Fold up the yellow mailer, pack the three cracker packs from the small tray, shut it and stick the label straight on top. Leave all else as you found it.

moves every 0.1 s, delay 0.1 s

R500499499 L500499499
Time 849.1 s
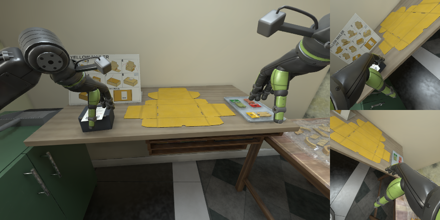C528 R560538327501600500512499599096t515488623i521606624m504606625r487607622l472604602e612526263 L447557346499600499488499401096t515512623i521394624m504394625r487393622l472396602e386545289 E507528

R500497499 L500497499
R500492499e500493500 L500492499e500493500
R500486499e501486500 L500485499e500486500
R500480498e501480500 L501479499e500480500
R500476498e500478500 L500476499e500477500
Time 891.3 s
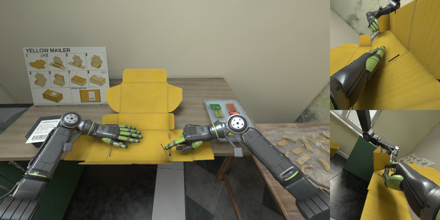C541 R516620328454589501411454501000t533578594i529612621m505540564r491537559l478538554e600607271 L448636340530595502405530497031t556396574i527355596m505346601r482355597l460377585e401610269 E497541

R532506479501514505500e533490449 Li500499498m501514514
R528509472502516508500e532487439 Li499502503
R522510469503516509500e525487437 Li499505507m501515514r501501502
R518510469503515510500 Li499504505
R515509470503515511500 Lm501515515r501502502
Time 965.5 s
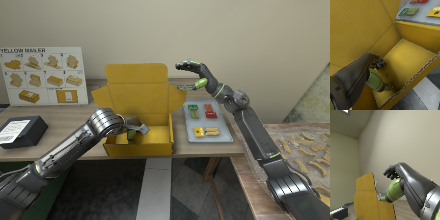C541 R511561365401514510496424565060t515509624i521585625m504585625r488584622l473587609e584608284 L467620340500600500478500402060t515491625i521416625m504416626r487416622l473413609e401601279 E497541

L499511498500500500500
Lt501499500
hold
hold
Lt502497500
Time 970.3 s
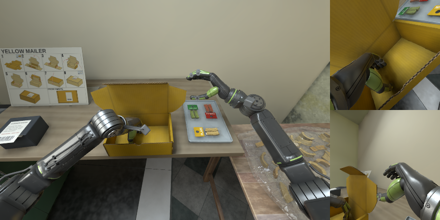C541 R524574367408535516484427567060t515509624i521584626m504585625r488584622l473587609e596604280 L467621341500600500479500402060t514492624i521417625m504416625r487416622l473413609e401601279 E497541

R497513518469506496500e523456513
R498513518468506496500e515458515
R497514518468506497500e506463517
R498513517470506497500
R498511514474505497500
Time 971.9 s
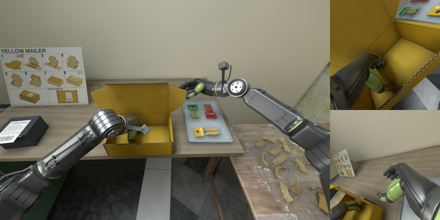C541 R517587378412547494493500600060t515509624i521584626m504585625r488584622l473587609e601577293 L467621341500600500479500402060t514492624i521417625m504416625r487416622l473413609e401601279 E497541

R497500473
R495500470
R490500471
R482499475
R475499481t502497501e499495503
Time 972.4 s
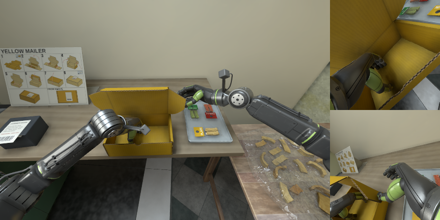C541 R513588364412547494493500600057t513512624i521584626m504585625r488584622l473587609e607576288 L466621341500600500479500402060t514492624i520417625m504416625r487416622l473413609e401601279 E497541

R469499490
R468499499t503496501
R471499505t503497500
R477499508
R486499506t503499500
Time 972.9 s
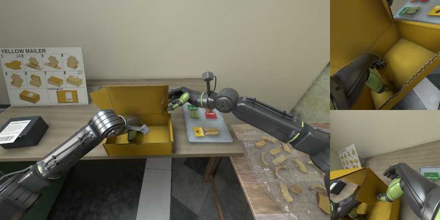C541 R499587362412547494493500600061t514508625i521584626m504585625r488584622l473587609e602576292 L467621341500600500479500402060t514492624i520417625m504416625r487416622l473413609e401601279 E497541

hold
Rt503501500
Rt502502500
Rt501500500i500496500m500495500r500495500l500494500
R499500502500501500500t500499500 L500510500
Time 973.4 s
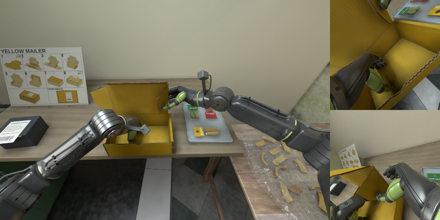C541 R497587363412547494493500600062t516507624i521584626m504585625r488584622l473586609e600577295 L467621341500600500479500402060t514492624i521417625m504416625r487416622l473413609e401601279 E497541

R500500503500502500500i500495500m500495500r500495500l500495500 L502510502500501500500
R500500504500502500500i500495500m500495500r500495500l500495500 L504510505500502500500
R500500505500503499500t500501500i500495500m500495500r500495500l500494500 L506510508
R500500506500503500500i500494500m500495500r500495500l500495500 L507510510500502501500
R500499506500503500500i500494500m500495500r500495500l500495500 L508510510500502501500t502493501i501499501m500500501
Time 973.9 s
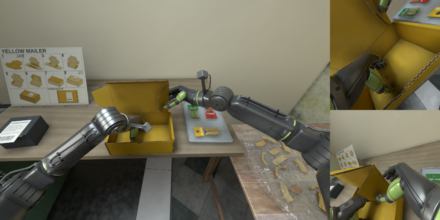C541 R498587365412547497496500600055t515506624i521576626m504576625r488576622l473576609e599577295 L469621344500600500477500403064t513496624i520418625m504416624r487416622l473413609e403601281 E497541

R501500505500503500500i500494500m500495500r500495500l500495500 L507510509500502500500t502490501i501500501
R500500504i500494500m500495500r500495500l500495500 L506510508500502500500i501500500
R500500503500502500500i500494500m500495500r500495500l500495500 L504511505
R500499503i500494500m500495500r500495500l500495500 L503511504500501500500
Ri500494500m500495500r500495500l500495500 Lt502493500i500499500
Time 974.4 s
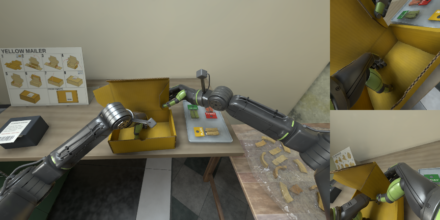C541 R498587367412547500500500600046t514506624i521566626m504568625r488568622l473568609e599577295 L472621348500600500475500403061t513494624i521419625m504418625r487416622l473413609e406600284 E497541

Ri500494500m500495500r500495500l500495500 Li500498500
Ri500493500m500494500r500495500l500495500 Lt502495500
Ri500498499m500494499r500495500l500495500
Rm500494500r500500499l500495500
Rt502514500i500493498m501498499r500498499l500494500 Lt502496501
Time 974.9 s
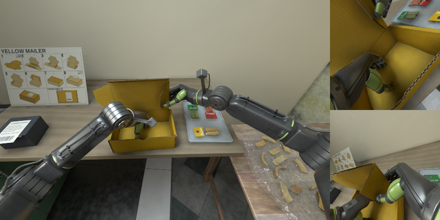C541 R498587368412547500500500600040t514505624i521559626m504560626r487561622l473560609e598577295 L472621349500600500475500403061t513493624i521417625m504418625r487416622l473413609e407600285 E497541

Rt503533496i499484495m501494497r500496499 B501500500
Rt504547488i498477490m501489494r500495499 B508503500
Rt504540487i498477488m500487493r501495498 Lt503497500 B521508500
Rt504530487i497478489m500486494r501496499l500497500 B534513500
Rt504525489i496475489m501485495l500494500 B541516500
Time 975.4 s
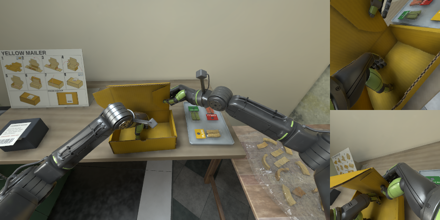C540 R498587368412547501501499600001t515535621i522549623m504553622r488557620l473555609e598578296 L472621349500600501474501403061t514493624i521417625m504418625r488417622l473413609e407600285 E497541

Rt505527488i496473487m503484494r500499500 B541516500
Rt505530486i496473485m504482493r500499500 B534513500
Ri497475485m503485493r500498499 Lt501496501 B520508500
hold
hold
